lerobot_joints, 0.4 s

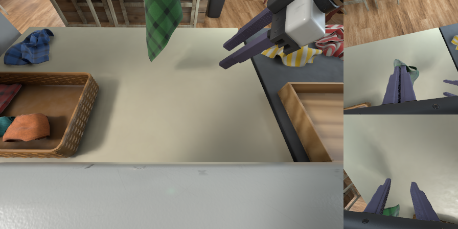R joints 138 57 -120 123 -69 56 -18, 442 -142 921, 34 41 -85, -93 27 -25, 46. L joints 138 16 -97 68 112 -90 47, 536 55 1148, 48 -14 -87, -13 -99 8, 2. Torso joints 192. Base. Head 0 60. Camera 137 0 1144, 50 0 -87, 0 -100 0
{"right_j1.pos": 138.1, "right_j2.pos": 57.3, "right_j3.pos": -120.3, "right_j4.pos": 122.7, "right_j5.pos": -68.6, "right_j6.pos": 55.6, "right_j7.pos": -17.6, "right_grip.pos": 36, "left_j1.pos": 138.4, "left_j2.pos": 16.5, "left_j3.pos": -96.7, "left_j4.pos": 67.6, "left_j5.pos": 112.5, "left_j6.pos": -89.8, "left_j7.pos": 47.0, "left_grip.pos": 1, "t1.pos": 191.9, "forward.pos": 0.0, "left.pos": 0.0, "turn_left.pos": 0.0, "pan.pos": 0.0, "tilt.pos": 59.9}

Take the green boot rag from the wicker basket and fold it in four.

{"right_j1.pos": 137.0, "right_j2.pos": 57.4, "right_j3.pos": -121.1, "right_j4.pos": 127.0, "right_j5.pos": -75.9, "right_j6.pos": 43.9, "right_j7.pos": -1.2, "right_grip.pos": 39, "left_j1.pos": 138.3, "left_j2.pos": 14.8, "left_j3.pos": -98.9, "left_j4.pos": 64.1, "left_j5.pos": 115.4, "left_j6.pos": -87.8, "left_j7.pos": 60.7, "left_grip.pos": 0, "t1.pos": 192.4, "forward.pos": -0.1, "left.pos": 0.0, "turn_left.pos": 0.0, "pan.pos": -0.1, "tilt.pos": 59.9}
